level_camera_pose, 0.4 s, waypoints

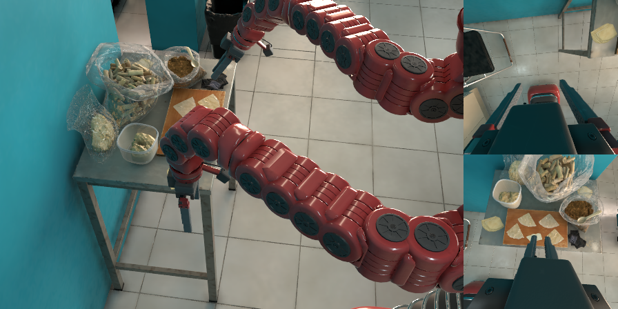R -55 1072 1236, -51 86 7, 14 0 99, 16. L -99 1039 729, 0 100 0, 15 0 99, 80. Camera 1989, -1 76 65, 100 1 0
R486768559449586507514500599016 L475760432500600500515500599080

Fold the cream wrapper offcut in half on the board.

R486769559449586507514500599016 L475785432500600500514500599080
